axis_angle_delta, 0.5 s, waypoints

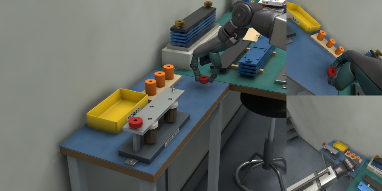R 695 22 34, 0 1 -100, 96 29 0, 22, tips 15 28 122, 24 67 123, 6 65 122, -8 29 64, -17 31 57. Base. Camera -22 962 575, 65 -61 -45, -70 -71 -4

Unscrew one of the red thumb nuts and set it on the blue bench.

position: 0.1 -0.4 -1.0; rotation: -0.49 -0.09 -0.87 0.7; gripper: 0.8; thumb: 0.1 1.0 -0.2; index: -0.1 -0.6 -0.1; middle: 0.0 -0.4 0.0; ring: 0.0 0.0 -0.1; little: 0.1 0.0 0.1
